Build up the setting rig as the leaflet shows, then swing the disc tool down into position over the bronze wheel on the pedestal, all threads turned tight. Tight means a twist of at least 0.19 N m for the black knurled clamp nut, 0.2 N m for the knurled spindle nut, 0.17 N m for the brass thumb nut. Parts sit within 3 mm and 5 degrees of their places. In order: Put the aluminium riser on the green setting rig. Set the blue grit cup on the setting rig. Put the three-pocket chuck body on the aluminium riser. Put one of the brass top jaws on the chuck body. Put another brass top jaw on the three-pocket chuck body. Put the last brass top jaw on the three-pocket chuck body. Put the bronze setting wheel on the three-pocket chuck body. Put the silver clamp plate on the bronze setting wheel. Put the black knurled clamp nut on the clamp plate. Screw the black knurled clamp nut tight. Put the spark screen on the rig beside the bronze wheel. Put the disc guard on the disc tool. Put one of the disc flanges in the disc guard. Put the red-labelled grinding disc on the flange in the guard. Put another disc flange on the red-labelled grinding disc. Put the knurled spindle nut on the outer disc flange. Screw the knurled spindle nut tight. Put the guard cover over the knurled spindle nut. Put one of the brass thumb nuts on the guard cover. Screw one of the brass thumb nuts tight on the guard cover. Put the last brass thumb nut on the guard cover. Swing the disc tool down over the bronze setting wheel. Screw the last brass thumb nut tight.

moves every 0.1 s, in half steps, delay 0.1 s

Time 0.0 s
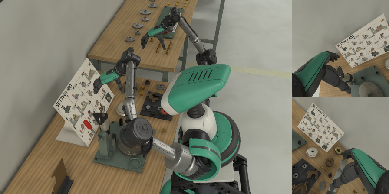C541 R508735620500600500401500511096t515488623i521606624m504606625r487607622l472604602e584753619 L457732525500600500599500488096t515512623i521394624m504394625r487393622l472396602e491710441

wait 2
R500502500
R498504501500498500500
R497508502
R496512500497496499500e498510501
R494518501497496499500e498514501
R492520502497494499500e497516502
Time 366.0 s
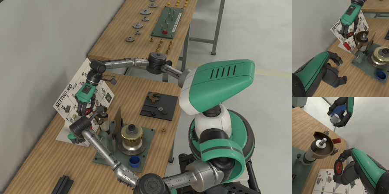C541 R428758523486599504446496416053t516512624i523581626m506580626r489543556l478542551e512735587 L439754467530595507571483432045t515483624i523423625m506423625r490460566l479461560e503732397

R525406472514540520500
R535414469515542519500
R543424466514542517500
R553438463516542516500e501442477
R559454462518542515500
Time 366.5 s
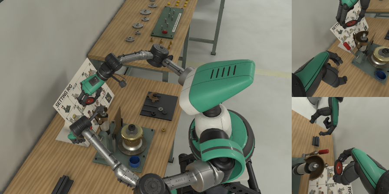C541 R437737516475594524420494440053t516512624i523581626m506580626r489543556l478542551e513722584 L439754467530595507571483432045t515483624i523423625m506423625r490460566l479461560e503732397

R565482461520542514500
R563510462519538512500
R543532475513526506500t500509499i500494499
R523542487506514503500
R510540497
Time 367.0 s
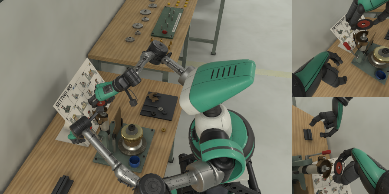C541 R449739509475587542408491463053t515512624i524581625m506580626r489543556l478542551e511716577 L439754467530595507571483432045t515483624i523423625m506423625r490460566l479461560e503732397

R508528498502502499500
R504514500
hold
hold
hold
hold
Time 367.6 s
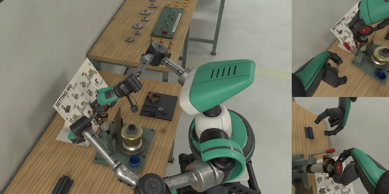C541 R450742509475587543407492463053t515512624i524581625m506580626r489543556l478542551e510717577 L439754467530595507571483432045t515483624i523423625m506423625r490460566l479461560e503732397

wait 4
R500508500502502499500
R502516499503504498500
R502518499503502498500
R501512497
R500506500e502496499
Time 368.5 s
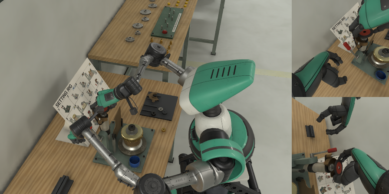C541 R450746509477586545407493465053t515512624i524581625m506580626r489543556l478542551e509718577 L439754467530595507571483432045t515483624i523423625m506423625r490460566l479461560e503732397

hold
hold
hold
hold
R500502500
R500504500
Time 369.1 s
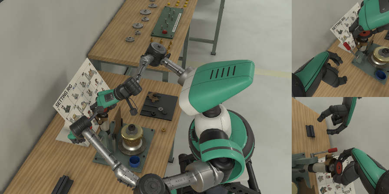C541 R450746509477586545407493465053t515512624i524581625m506580626r489543556l478542551e510717577 L439754467530595507571483432045t515483624i523423625m506423625r490460566l479461560e503732397

R500504500
R502504499
hold
hold
hold
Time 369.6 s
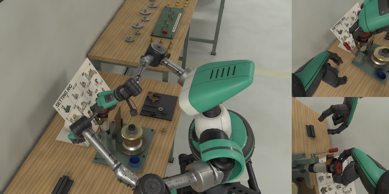C541 R450747509477586545407493464053t515512624i524581625m506580626r489543556l478542551e509717577 L439754467530595507571483432045t515483624i523423625m506423625r490460566l479461560e503732397

R500506500501500502500
R501512502
R503514501497500511500
R505510501493500520500
R506510503491500524500
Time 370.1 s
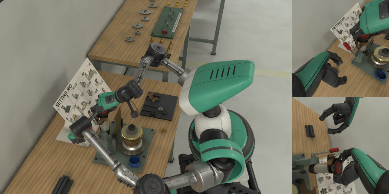C541 R450749509473586544407488465053t515512624i524581625m506580626r489543556l478542551e510718578 L439754467530595507571483432045t515483624i523423625m506423625r490460566l479461560e503732397

R506510503491500524500
R504506500493500516500
hold
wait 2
Rt500504500i500497500m500498499
Rt500499500i500499500m500499500
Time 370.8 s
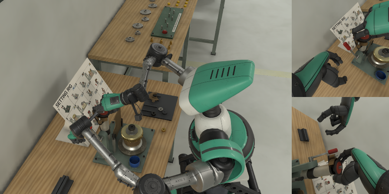C541 R451751509461584539410474466053t515512624i524581625m507580626r489543556l478542551e512721582 L439754467530595507571483432045t515483624i523423625m506423625r490460566l479461560e503732397

Ri500501500m500501500
Rt500499500i500502500m500502500
Rt500498500i500503500m500503500
Rt500497500i500503500m500504500
Rt500494500i500506500m500508500r500498503l501498502
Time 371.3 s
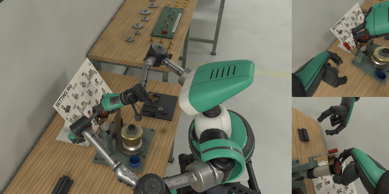C541 R451751509461584539410474466057t515510624i524583625m507582625r489543556l478542551e511721582 L439754467530595507571483432045t515483624i523423625m506423625r490460566l479461560e503732397

Rm500506500r501497504l501497503
R501500502t500497500r500498507l500499504
Ri499501500l500499503
Rr500500504
Rl501500502
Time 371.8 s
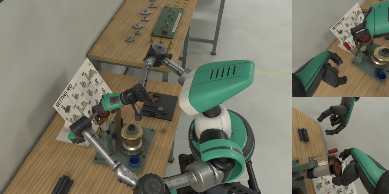C541 R451751509461584539410474466069t515504624i524589625m507589625r490540563l478539556e512721582 L439754467530595507571483432045t515483624i523423625m506423625r490460566l479461560e503732397

R500494500r500500502l501500502
R500486500r500500502
R500476500l500500502
R500468500l500500502
R500470500
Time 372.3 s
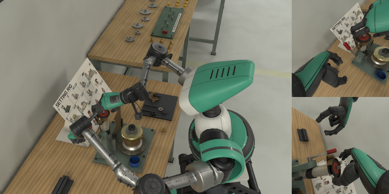C541 R451748509461584539410474466069t515504624i523589625m507589625r490540566l479539558e512720582 L439754467530595507571483432045t515483624i523423625m506423625r490460566l479461560e503732397

Re502488496
hold
hold
hold
hold
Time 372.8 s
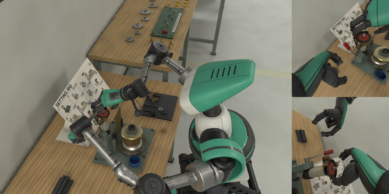C541 R451745509461584539410474466069t515504624i523589625m507589625r490540566l479539559e512719581 L439754467530595507571483432045t515483624i523423625m506423625r490460566l479461560e503732397

hold
R502490499501500502500e495512499 L503492501e497508506
R504474500e486530496 L503474501e496514516
R504456500e482538489 L503456501501500502500e497512527
R504446502498500501500e487534485 L503444501e499498535
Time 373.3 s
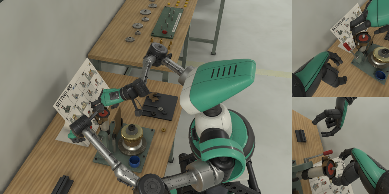C541 R451742509461583539410474465069t515504624i523589625m507589625r490540566l479539559e511721581 L439752467529595507571483432045t515483624i523423625m506423625r490460566l479461560e502733399

R501444502e491526480 L503446501e503488537
R499456503e494522478 L503456501e503484537
R497468502e498522476 L497468499e505486534
R494484501e501530477 L496484500499500498500e506494531
R496498500502500499500e500532479 L497500499e502504524
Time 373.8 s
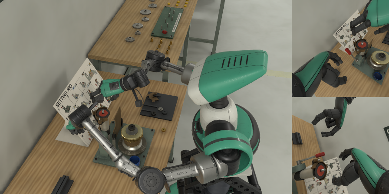C541 R451730509460583539410473465069t515504624i523589625m507589625r490540566l479539559e509728576 L440739467529595508571484432045t515483624i523423625m506423625r490460566l479461560e503731407

Re499522489
R500502500
hold
hold
hold
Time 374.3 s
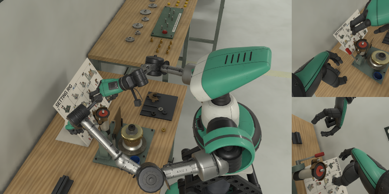C541 R450730509461583539410474465069t515504624i523589625m507589625r490540566l479539559e509732574 L439740467530595508571483432045t515483624i523423625m506423625r490460566l479461560e503732410

Rt500499501i499502501m499495499
Rt500493501i497508501m498478490
Rt500488500i494513500m499463472
Rt501486498i494513498m500463459
Ri498508498m499478464
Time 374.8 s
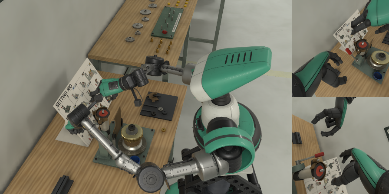C541 R450730509461583539410474465068t515495625i521599626m507558607r490540566l479539559e509732574 L439739467530595507571483432045t515483624i523423625m506423625r490460566l479461560e503732410

Rm500491480
Ri497501499m501498493
Rt500499500m501500495
R501502506499498498500t499507501i497498500
R508514530494488494500t500513501i499493501
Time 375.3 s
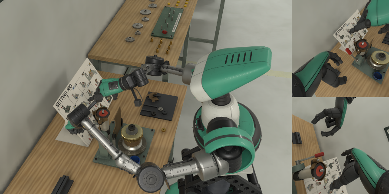C541 R451730509461583539410474465071t515488623i516605624m506544578r490540566l479539559e509732574 L439739467530595507571483432045t515483624i523423625m506423625r490460566l479461560e503732410

R516532560490476490500i500488502m500500499
R528554585489468485500t500510501i500484496
R537570597488466484500i500486491
R545580596491468484500i500488485e643506614
R551582593491470484500t500500498i501489487
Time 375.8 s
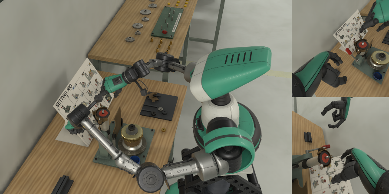C541 R456743526463590524417480447045t515504626i515584618m506544575r490540566l479539559e533739599 L439739467530595507571483432045t515483624i523423625m506423625r490460566l479461560e503732410

R557584587493470483500t500504494i501491492
R560584585493472483500t500509487i501497497
R564584583495472482500t501511483i501497499
R565584582495472482500t501510487
R568584579496474484500t500505497e597412497
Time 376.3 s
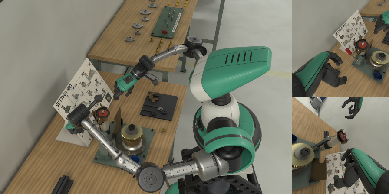C541 R472764548472595511431487429029t516515611i517574608m506544575r490540566l479539559e570720612 L439739467530595508571483432045t515483624i523423625m506423625r490460566l479461560e503732410

R570582578497476486500t499500502i500496499m500500498r500500499l500500499e577436490
R573580576497476486500t500501498i499500500m500500499r500501500l501500500
R577580574496474484500t501500497r500500501
R580580572497474483500m500500501r500500501l500500501
R582580568498474485500t500502499
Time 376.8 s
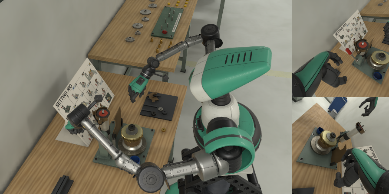C541 R489783565481598503445492417025t516518607i517572607m506544573r490541566l479539559e583710610 L439739467530595508571483432045t515483624i523423625m506423625r490460566l479461560e503732410

R585578564500474484500t500503499i500498499m500500499r500500499l500500499
R587576561500474484500t500502500i500501500m500499500l501500500
R583570556503474485500t500501500i500499500m500499500
R576566549502476487500i500501500m500500501l500500501
R566556539502480487500
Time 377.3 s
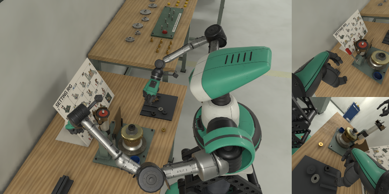C541 R512804582495600500465498406022t516520606i517572607m506543574r490540566l479539559e589710609 L439739467530595508571483432045t515483624i523423625m506423625r490460566l479461560e503732410

R553546528501484490500i500501500
R531526514
hold
hold
hold
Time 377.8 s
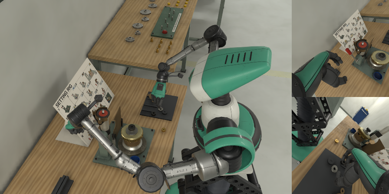C541 R522812587500600500474500404022t516521606i517573607m506544574r490540566l479539560e588711609 L439739467530595507571483432045t515483624i523423625m506423625r490460566l479461560e503732410

R500500500
R500510500502498499500
R498528501
R498540501
R498544501
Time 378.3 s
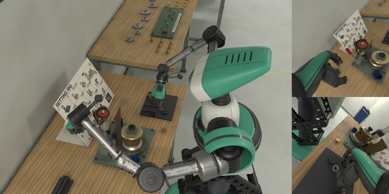C541 R522816587501600501475501403022t516521606i517573607m506544574r490540566l479539560e585713610 L439739467529595507571483432045t515483624i523423625m506423625r490460566l479461560e503732410

R500538500
R501532502
R500520500
hold
R500502500
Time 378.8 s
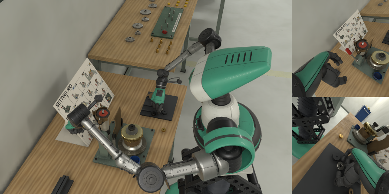C541 R521823587501600501475501403022t516521606i517573607m506544574r490540566l479539560e582716611 L439739467530595507571483432045t515483624i523423625m506423625r490460566l479461560e503732410

R500500500502500499500
Rt501506500i501495500
R502498499t501511500i501489501
Rt501511500i501488501
Ri500495500
